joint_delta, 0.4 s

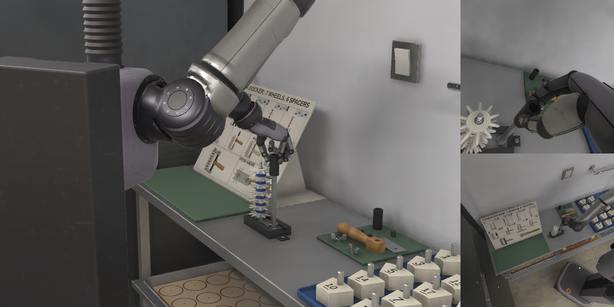R joints 144 26 30 132 76 68 -13, 450 -155 181, 32 10 -94, 37 -93 2, 15, tips 13 25 104, 20 52 105, 6 53 105, -9 36 46. Torso joints 780. Base. Camera -939 -747 593, 86 44 -26, 45 -89 0

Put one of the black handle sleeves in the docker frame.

R464487491495468494535486t501510497i500496499m500495498r500500500 B500500500
